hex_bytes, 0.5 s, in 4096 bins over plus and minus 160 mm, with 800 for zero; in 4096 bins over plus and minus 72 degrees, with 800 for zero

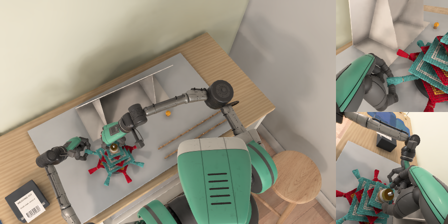R -114 1281 530, 1 100 2, -96 1 -29, 25, tips 16 18 125, 15 71 125, 6 44 74, -10 40 66, -22 39 59. L -229 1418 555, 57 82 -6, -9 -1 -100, 5, tips 14 -31 106, 18 -57 110, 6 -45 63, -10 -43 55, -22 -42 51. Base. Camera 2261, 7 88 47, 100 -8 0

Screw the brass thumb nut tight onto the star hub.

80280A80E7F98072C1DEB80184D8018037AA8018008008008008008008008008007FD7FD7FE800800800FFF7F2806805800800800800800800800800800800800800800800800
